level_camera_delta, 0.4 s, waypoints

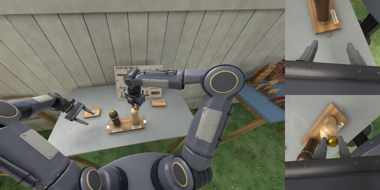R -43 486 348, 0 100 0, 82 0 -57, 24. L -351 570 317, 70 70 -12, -17 0 -98, 67. Base. Camera 697, 0 73 68, 100 0 0

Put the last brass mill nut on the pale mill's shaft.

R500500500501405500476 L500500500500500500500 B500500500
